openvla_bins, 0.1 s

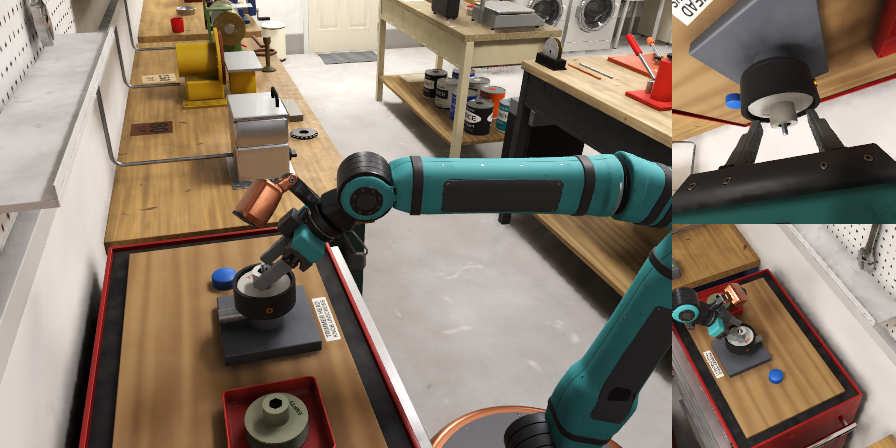R -115 75 954, -71 59 38, -5 51 -86, 62. Camera 687, 1 -86 -51

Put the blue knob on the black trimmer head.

127 118 127 128 128 122 144
